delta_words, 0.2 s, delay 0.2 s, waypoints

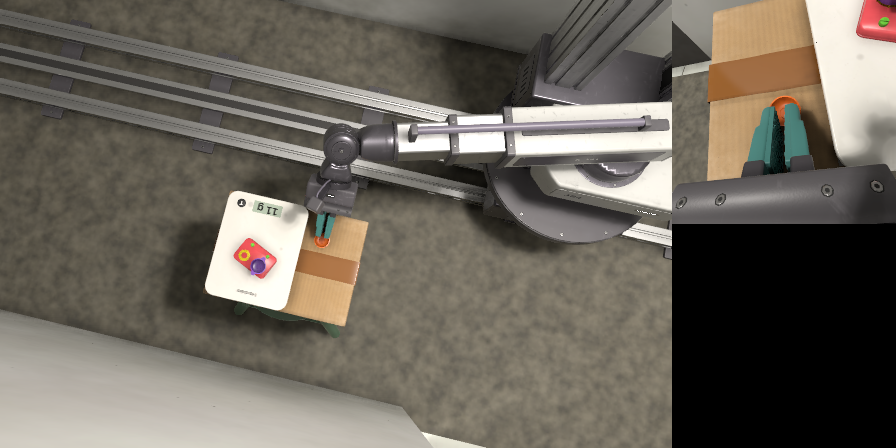R -25 1221 190, -18 59 -79, -97 0 23, 7. Base. Camera 1665, 0 99 16, 100 0 0

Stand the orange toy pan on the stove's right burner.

R right 0 tipaway 0 close 6 B500500500
